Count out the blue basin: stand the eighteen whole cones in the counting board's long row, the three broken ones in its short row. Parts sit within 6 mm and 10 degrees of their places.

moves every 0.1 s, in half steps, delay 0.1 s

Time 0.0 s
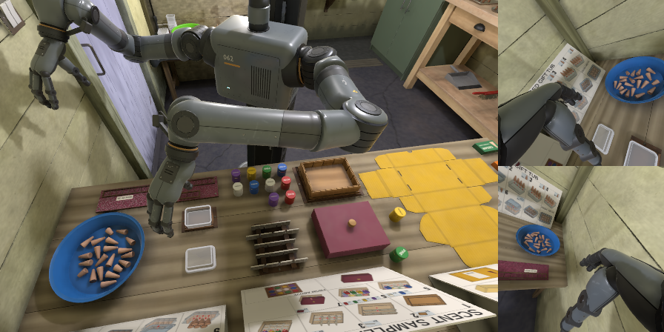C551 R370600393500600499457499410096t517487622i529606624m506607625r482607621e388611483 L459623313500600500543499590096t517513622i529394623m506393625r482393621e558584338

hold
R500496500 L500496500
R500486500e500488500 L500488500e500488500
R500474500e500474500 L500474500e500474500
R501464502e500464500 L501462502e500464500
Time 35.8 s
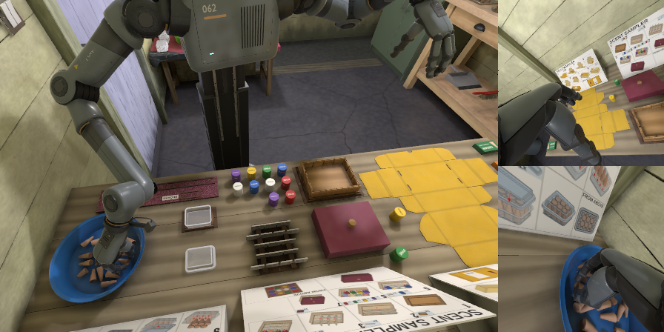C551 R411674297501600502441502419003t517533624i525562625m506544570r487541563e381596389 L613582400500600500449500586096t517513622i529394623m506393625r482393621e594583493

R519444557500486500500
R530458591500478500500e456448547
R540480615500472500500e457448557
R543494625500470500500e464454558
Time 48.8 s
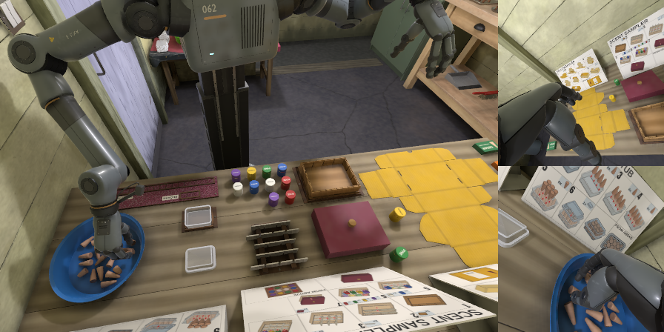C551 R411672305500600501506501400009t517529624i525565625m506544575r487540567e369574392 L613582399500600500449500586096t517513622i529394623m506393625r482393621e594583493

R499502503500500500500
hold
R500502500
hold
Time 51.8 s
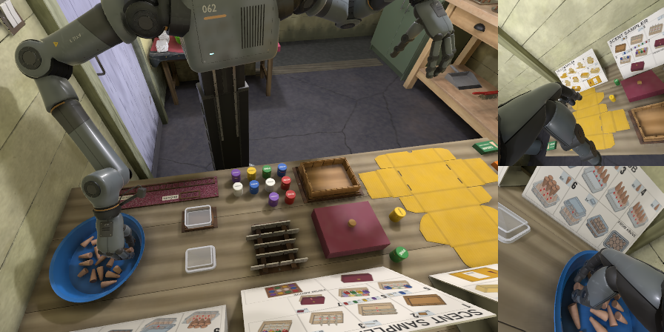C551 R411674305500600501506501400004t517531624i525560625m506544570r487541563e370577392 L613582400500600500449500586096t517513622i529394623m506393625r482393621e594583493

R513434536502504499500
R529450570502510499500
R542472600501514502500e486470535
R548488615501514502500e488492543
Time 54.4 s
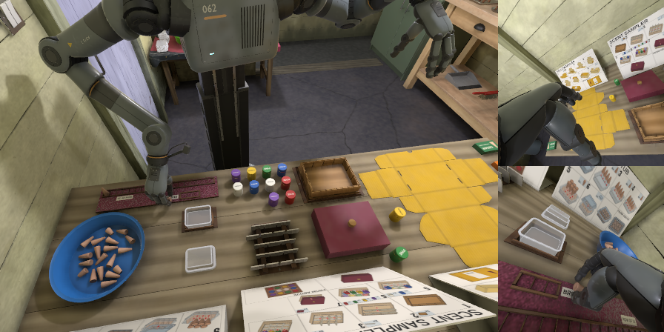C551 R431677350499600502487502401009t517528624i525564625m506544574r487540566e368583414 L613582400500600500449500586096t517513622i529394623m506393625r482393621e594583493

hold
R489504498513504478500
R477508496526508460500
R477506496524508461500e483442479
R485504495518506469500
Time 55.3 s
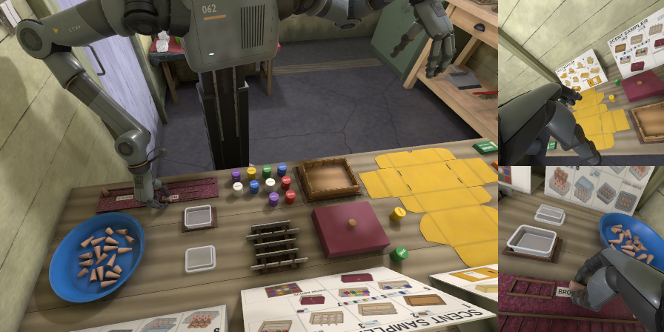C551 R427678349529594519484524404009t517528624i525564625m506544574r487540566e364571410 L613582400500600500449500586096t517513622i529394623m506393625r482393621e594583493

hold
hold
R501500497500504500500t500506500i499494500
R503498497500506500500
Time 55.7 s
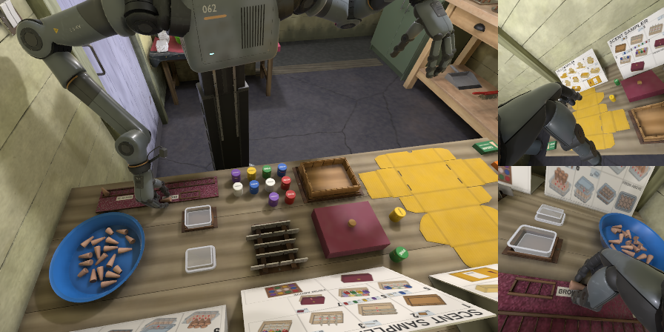C551 R427678349529594519484524404009t517528624i525564625m506544574r487540566e364571410 L613582400500600500449500586096t517513622i529394623m506393625r482393621e594583493

Rt500506500i499494500
Rt500505500i499493500
Rt501503499i500495498
Rt501503499m500500498r500500498
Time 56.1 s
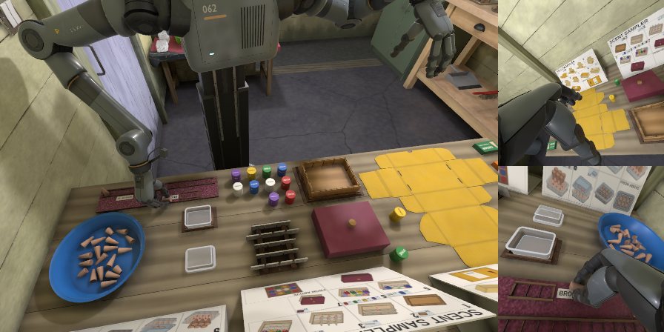C551 R428678349529594518482524405002t516533624i525559626m506544574r487540566e365572411 L613582400500600500449500586096t517513622i529394623m506393625r482393621e594583493

Rm500500497r500500497
R500498500
R500492500i500497499m500500497r500501498
R500480500
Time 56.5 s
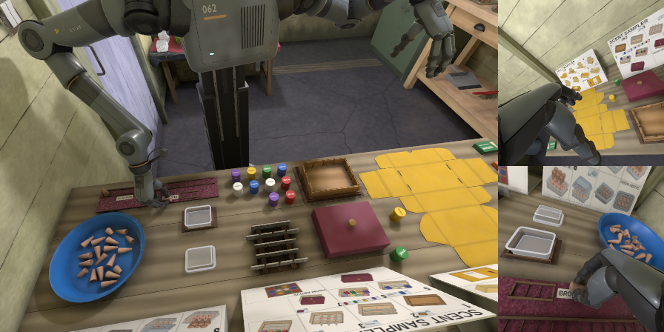C551 R428677349529594518482524405002t516532624i524558625m506544572r487540564e365572411 L613582400500600500449500586096t517513622i529394623m506393625r482393621e594583493

R496466500499500503500
R482452503494496519500
R467448508491490538500
R456462513488484552500e500456472
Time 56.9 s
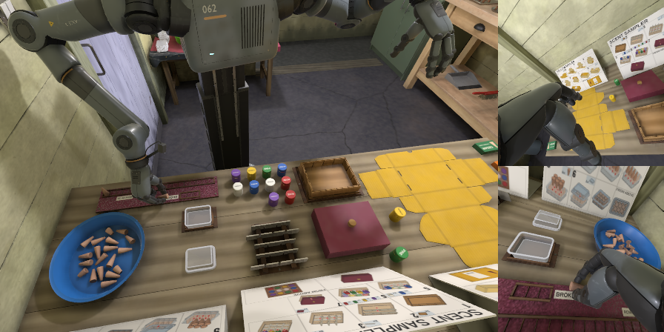C551 R426670349523596517482521404002t516533624i524558625m506544570r487541563e363565409 L613582400501600500449500586096t517513622i529394623m506393625r482393621e594583493

R446478514483480562500
R440490512481480567500
R439498515481482567500
R440504516478484566500
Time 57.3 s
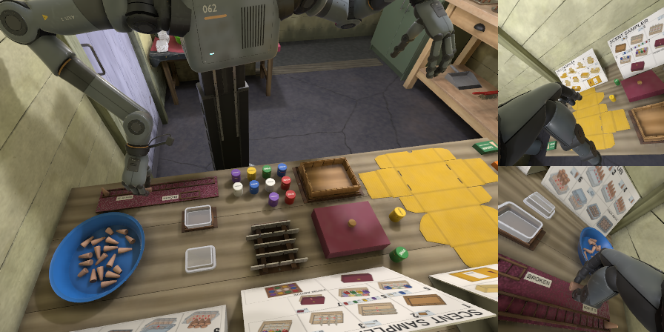C551 R413665351478598505490503401002t516533624i524558625m506544570r487541563e363561406 L613582400500600500449500586096t517513622i529394623m506393625r482393621e594583493

R440506516476484567500
R440506516474484568500
R438508517474484566500
R438516517473486564500e518558514
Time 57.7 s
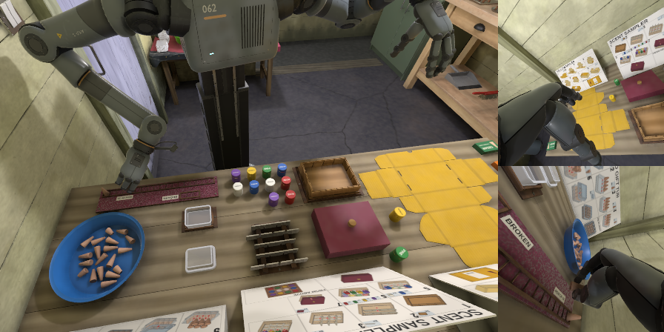C551 R398665354434574484506484402002t516533624i524558625m506544570r487541563e365574412 L613582400500600500449500586096t517513622i529394623m506393625r482393621e594583493

R438524517470488563500
R444532515472488556500
R452538514477490547500
R471536507485496529500
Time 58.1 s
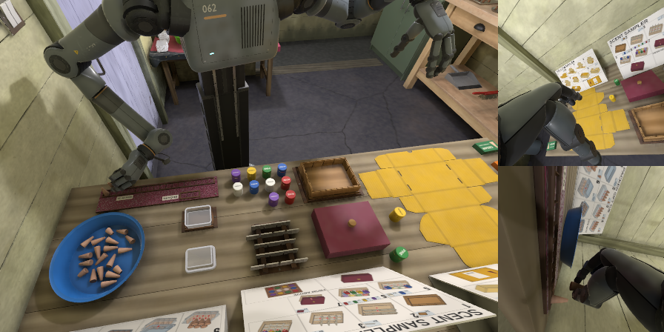C551 R384668357412531464527471408002t516533624i524558625m506544570r487541563e370587415 L613582400500600500449500586096t517513622i529394623m506393625r482393621e594583493

R488530502493498511500
R496518500
hold
hold
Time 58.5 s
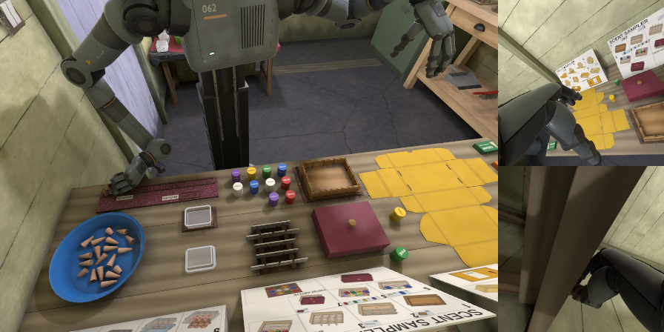C551 R380673358410516460534468411002t516533624i524558625m506544570r487541563e375595416 L613582400500600500449500586096t517513622i529394623m506393625r482393621e594583493

hold
R501506502502502499500
R503512501503502501500
R502516499
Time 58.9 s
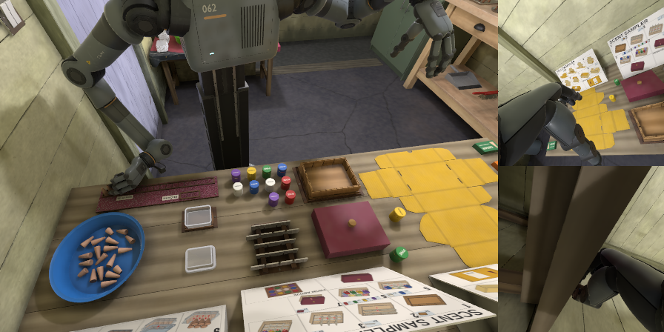C551 R380674358410517461533469411002t516533624i524558625m506544570r487541563e375595416 L613582400500600500449500586096t517513622i529394623m506393625r482393621e594583493

R500514500
R500508500t501505498i500498499r500500499
hold
hold
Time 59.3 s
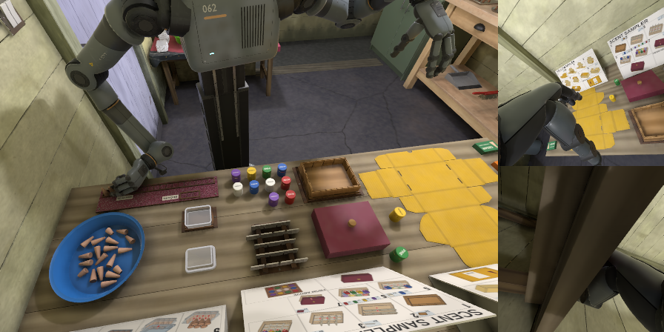C551 R380677358409517461533470411001t516533623i525558625m506544570r487541562e376598416 L613582400500600500449500586096t517513622i529394623m506393625r482393621e594583493

hold
Rt501502500
Rt500501500i500499500
Rt500499500i500501500
Rt500499500
Rt500498500i500502500
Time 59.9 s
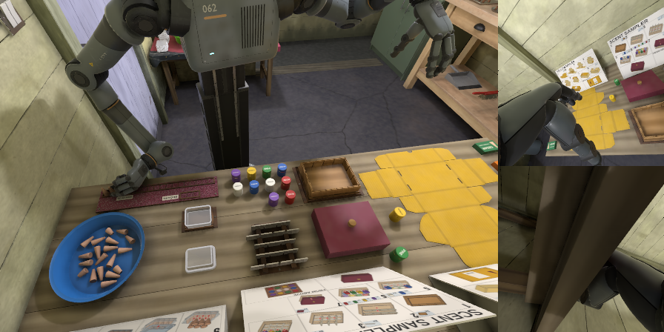C551 R380677358409517461533470411002t515533623i525559625m506544570r487541562e376598416 L613582400500600500449500586096t517513622i529394623m506393625r482393621e594583493

Rt500497500i500503500
hold
hold
Rt501499500
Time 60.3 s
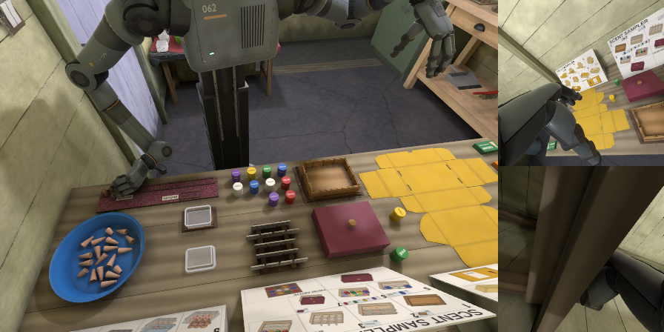C551 R380677358409517461533470411006t515530623i525562625m506544570r487541562e376598416 L613582400500600500449500586096t517513622i529394623m506393625r482393621e594583493

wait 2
R500484500
R500470500
R505464502i500501500m500500502r500500502
R511460502501500497500m500500503r500499503
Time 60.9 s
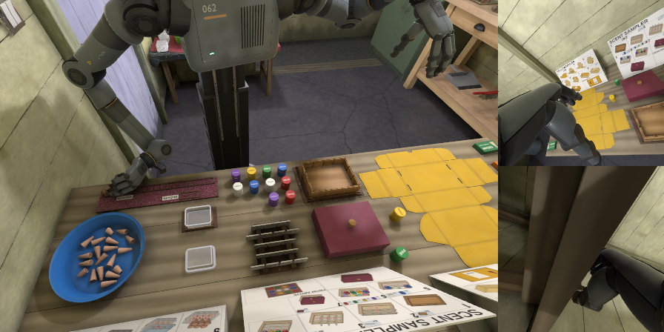C551 R380673358409517461533470411007t516529623i525563625m506544570r487541562e375595416 L613582400500600500449500586096t517513622i529394623m506393625r482393621e594583493

R519450482507502485500m500500504r500499504e473452485
R524442457514504469500t501499500e465432470
R526454428520506452500m500500502r500500502
R527472408524508440500
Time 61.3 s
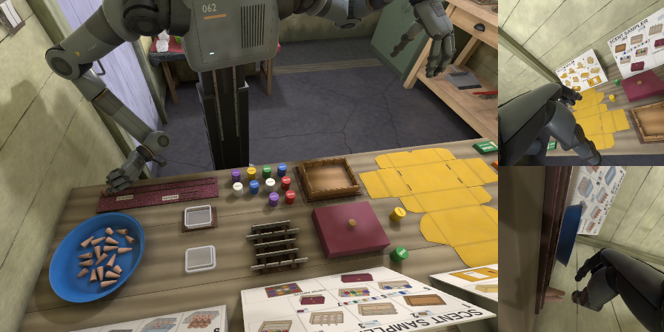C551 R384663354412530464528471408008t516529623i525564625m506544574r487540566e369585413 L613582400501600500449500586096t517513622i529394623m506393625r482393621e594583493

R530484403526506434500
R530490403526506432500
R527494402523508431500e496422450
R527498402523508431500e503436452
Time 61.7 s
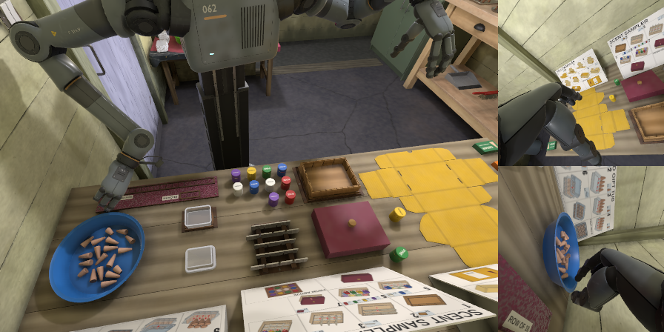C551 R391661334436573479510480402008t517529623i525564625m506544575r487540567e365568403 L613582400501600500449500586096t517513622i529394623m506393625r482393621e594583493

R525508403523508431500e505462464
R524518405521508432500
R519534420515506445500
R515548443510504460500
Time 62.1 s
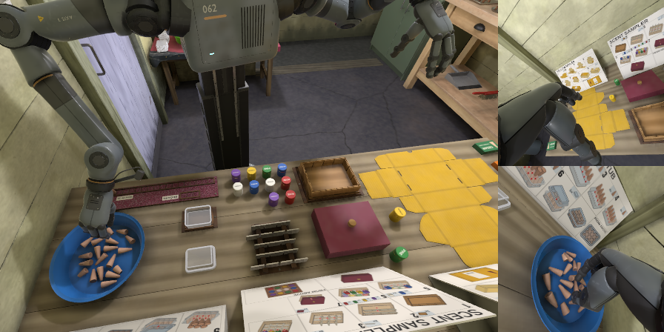C551 R398663313480598497497496400008t517529623i525564625m506544575r487540567e366560395 L613582400500600500449500586096t517513622i529394623m506393625r482393621e594583493

R510546470506502476500
R503534492
R501520502
hold
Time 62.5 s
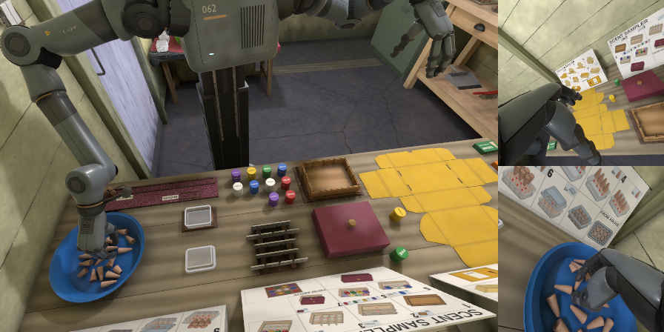C551 R401672305500600502494502400008t517529623i525564625m506544575r487540567e368570392 L613582399501600500449500586096t517513622i529394623m506393625r482393621e594583493

R501502502500500500500
hold
R498500501
hold
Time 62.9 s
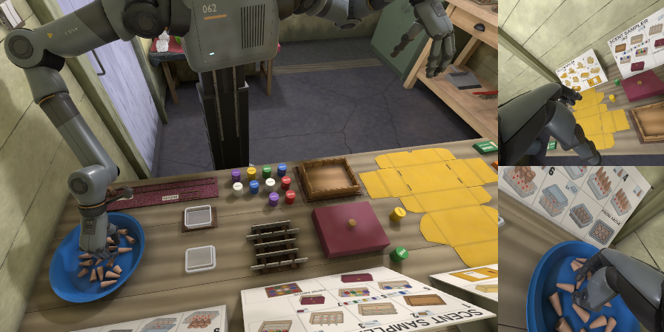C551 R401673305500600502494502400008t517529623i525564625m506544575r487540567e368571393 L613582400500600500449500586096t517513622i529394623m506393625r482393621e594583493

hold
hold
R500508500
R502520499500498500500
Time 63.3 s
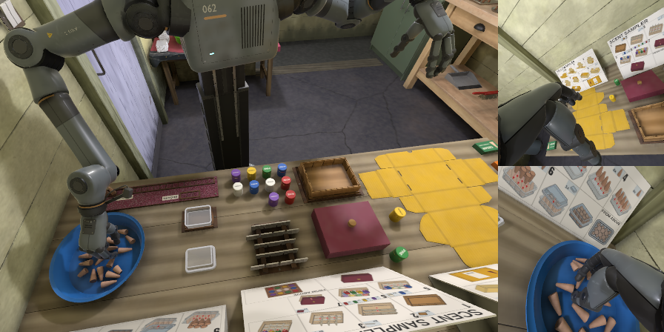C551 R401673305500600502494502400008t517529623i525564625m506544575r487540567e368571393 L613582400500600500449500586096t517513622i529394623m506393625r482393621e594583493

R502524499
R500520500498498501500
R500514500
hold
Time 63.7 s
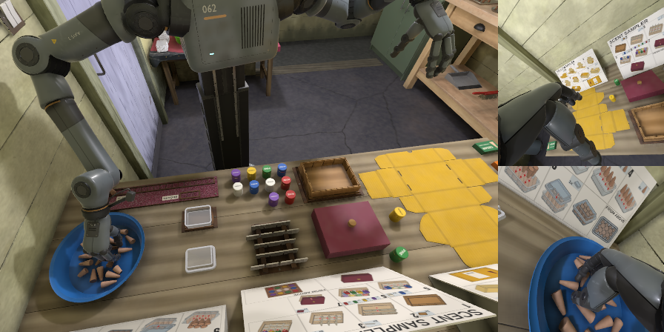C551 R401677305500600501496501400008t517529623i525564625m506544575r487540567e369576393 L613582400500600500449500586096t517513622i529394623m506393625r482393621e594583493

Ri500501500
hold
hold
Rt500504500i500497500
hold
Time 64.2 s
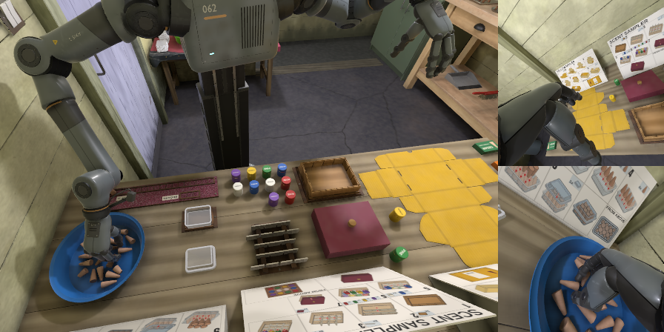C551 R401677305500600501496501400008t517529623i525563624m506544575r487540567e369576394 L613582400500600500449500586096t517513622i529394623m506393625r482393621e594583493

Ri500496500
Rt500499500i500498500
Rt500502499i500497499m500500499r500500499
Ri500498499m500500497r500500498
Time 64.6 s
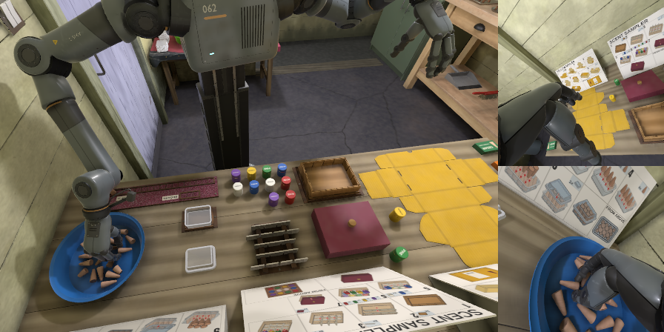C551 R401677305500600501496501400005t517531623i525561625m506544575r487540567e369576394 L613582400500600500449500586096t517513622i529394623m506393625r482393621e594583493

Rt501504499i500498499r500500497
Rm500500497r500500497
Rm500500498
Rt500503500i500497500
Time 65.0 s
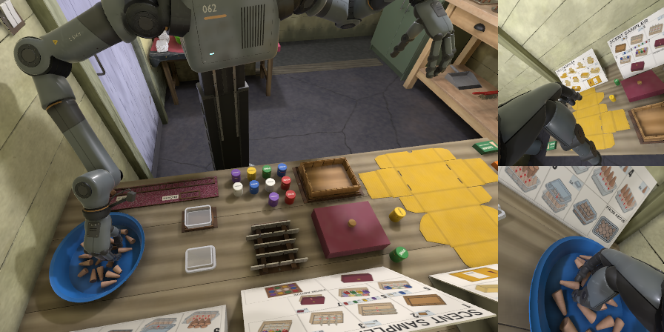C551 R401677305500600501496501400004t517532623i525561624m506544571r487540563e369576394 L613582400500600500449500586096t517513622i529394623m506393625r482393621e594583493

Rm500500499r500501499
R500498500
R498494501
R499484498
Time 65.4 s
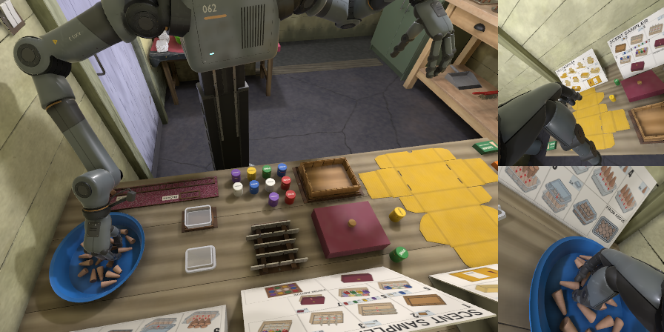C551 R401677305500600501496501400004t517532623i525561625m506544570r487541562e369576394 L613582400500600500449500586096t517513622i529394623m506393625r482393621e594583493

R500470500t501504499i500496499
R504452509
R509436522500502500500
R521438550500504500500
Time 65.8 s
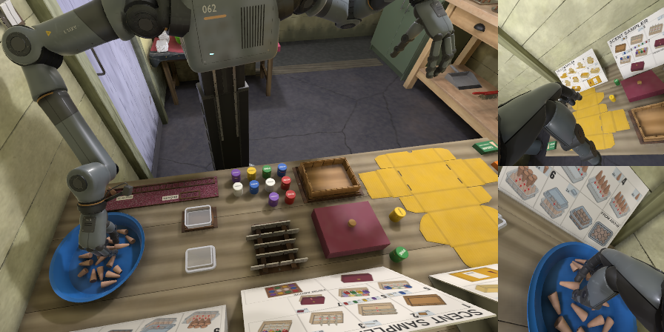C551 R401669306500600501495501400004t517532623i525561625m506544570r487541562e367570394 L613582400501600500449500586096t517513622i529394623m506393625r482393621e594583493

R538460584502506499500
R549482607502508499500e490462530
R553494612500508500500
R553506612500508500500
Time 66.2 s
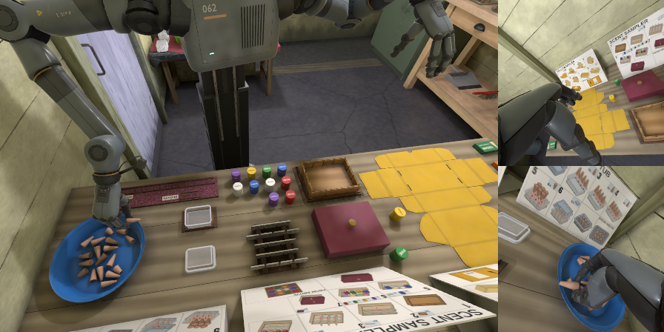C551 R410662325499600501491501400004t517532623i525561625m506544570r487541562e365557399 L613582400500600500449500586096t517513622i529394623m506393625r482393621e594583493

R551522607502508499500
R542540587502506499500
R527558554
R515558528e510560522
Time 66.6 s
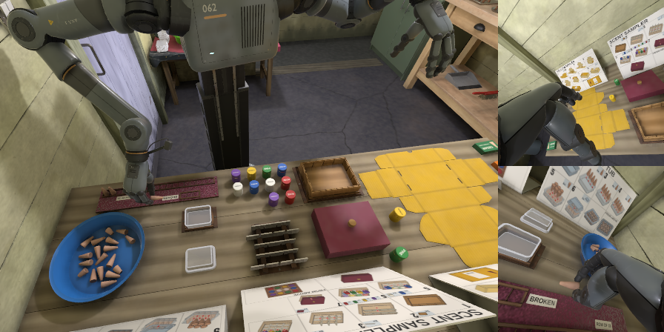C551 R420668346500600502486501401004t517532623i525561625m506544570r487541562e363565410 L613582400500600500449500586096t517513622i529394623m506393625r482393621e594583493

R507546512e509540512
R501528502e506522504
hold
hold
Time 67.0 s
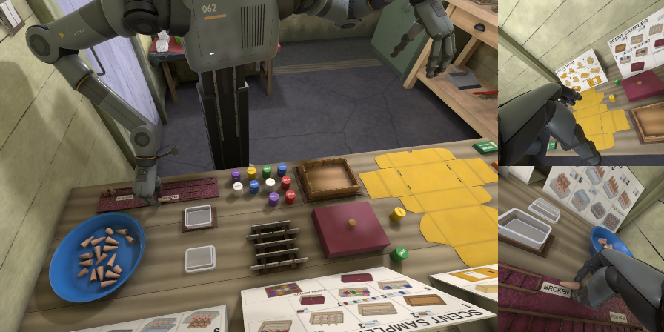C551 R422677348500600502486502401004t517532623i525561625m506544570r487541562e365575414 L613582400501600500449500586096t517513622i529394623m506393625r482393621e594583493

hold
R500500500
Rt501503500i500497499
Rt500501500i500499500
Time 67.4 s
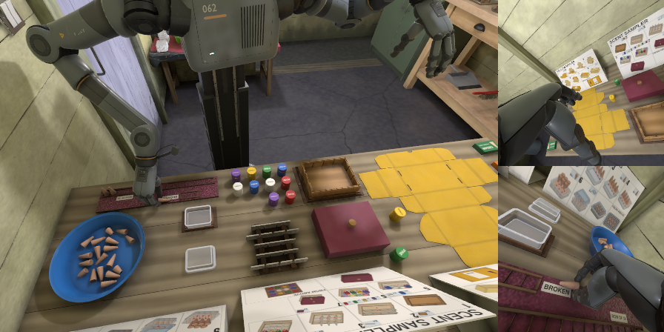C551 R422677348500600502486502401004t517532623i525561625m506544570r487541562e365575413 L613582400500600500449500586096t517513622i529394623m506393625r482393621e594583493

Rt500499500i500501500
Ri500502500
Rt500498500i500502500
Rt500498500i500502500
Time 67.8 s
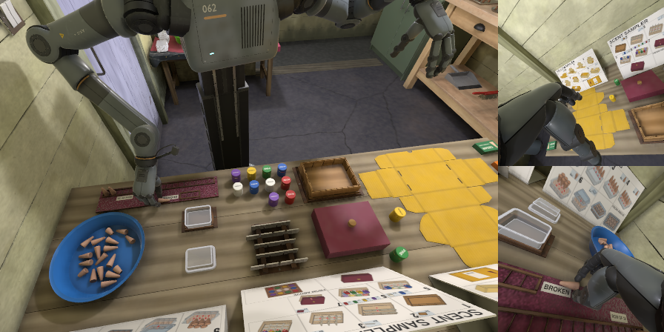C551 R422677348500600502486502401006t516531624i525562625m506544570r487541562e365575413 L613582400500600500449500586096t517513622i529394623m506393625r482393621e594583493

Ri500502500m500500501r500500501
Rm500500503r500499503
Rm500500504r500499503
Rr500499503
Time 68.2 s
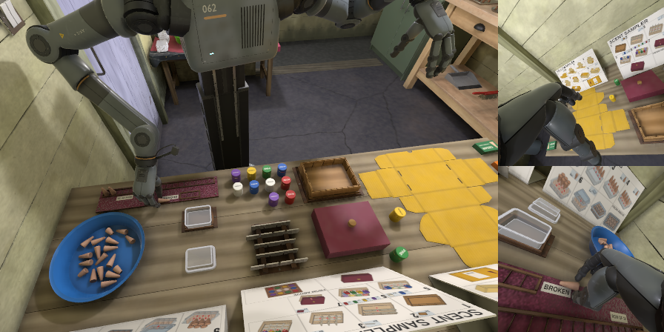C551 R422677348500600502486502401008t516529624i525565625m506543572r487541564e365575413 L613582400500600500449500586096t517513622i529394623m506393625r482393621e594583493

Rm500500502r500500502
hold
hold
R511498500503500535500
R522498500505498571500
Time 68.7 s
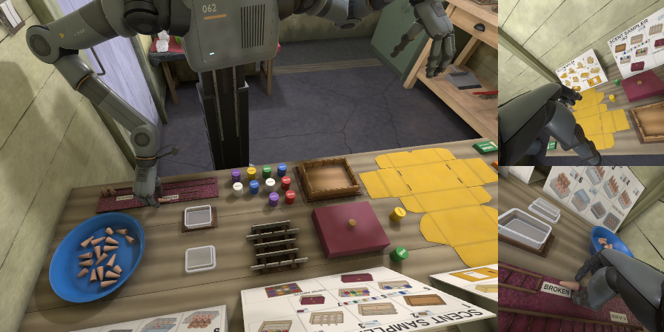C551 R421677348496600502485502401008t516529624i525565625m506543574r487540566e365575413 L613582400500600500449500586096t517513622i529394623m506393625r482393621e594583493

R530500501507494585500
R530504501509492584500
R524504502508492567500
R516504503504494545500
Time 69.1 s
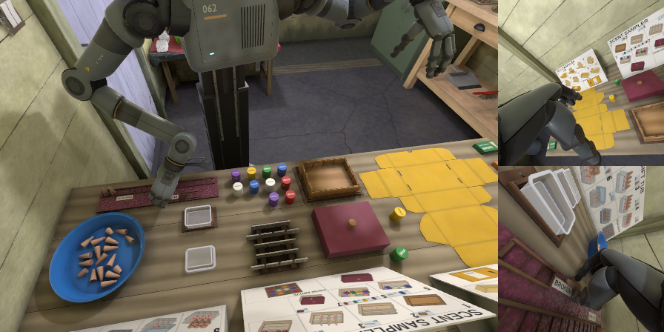C551 R425677348441580505489498401008t516529624i525565625m506543574r487540566e378599405 L613582400500600500449500586096t517513622i529394623m506393625r482393621e594583493

R508502503502496523500
hold
hold
hold
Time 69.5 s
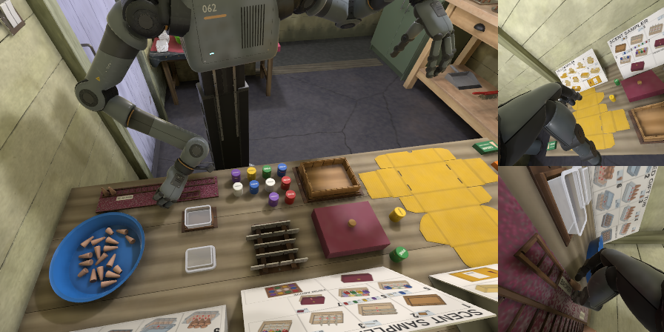C551 R426676349429570505492499400008t516529624i525565625m506543574r487540566e385606401 L613582400501600500449500586096t517513622i529394623m506393625r482393621e594583493

hold
R499504498
R499508498
R501510497500498500500
R500510496
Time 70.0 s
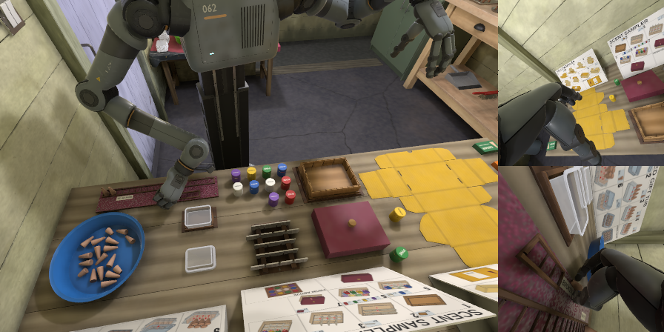C551 R426678348429570505492499400008t516529624i525565625m506543574r487540566e386607401 L613582400500600500449500586096t517513622i529394623m506393625r482393621e594583493

R500500500500500500500t501500500
hold
Rt502500500
hold
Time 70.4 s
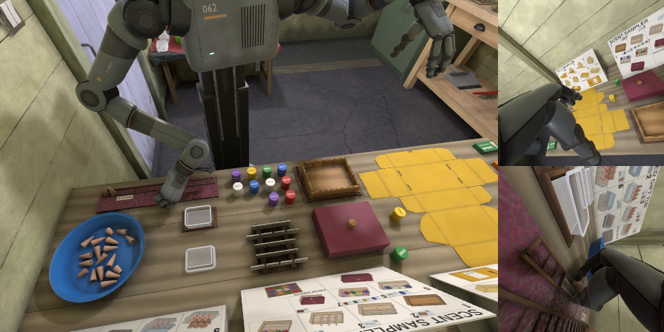C551 R426678348429570505492499400009t516528624i525565625m506543574r487540566e386607401 L613582400500600500449500586096t517513622i529394623m506393625r482393621e594583493

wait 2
R497500499t501503500i500497500
R497498499t501505500i500494500
Ri499494500
Rt500505500i499494500
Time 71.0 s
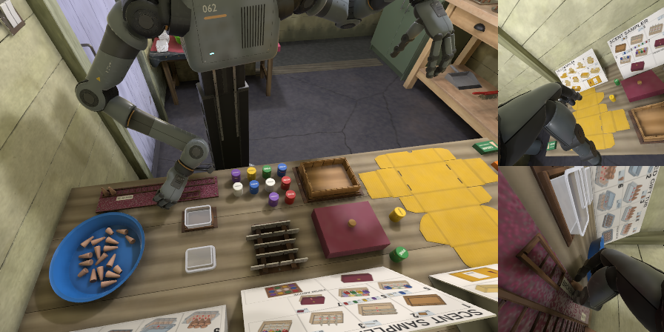C551 R426677348429570505492499400006t517530624i525562625m506543574r487540566e386607401 L613582400500600500449500586096t517513622i529394623m506393625r482393621e594583493

Rt500504500i500493500
R500500500t500502499i500496498
Rt501503499i500496498m500500498r500500498
R500498500m500500497r500500497
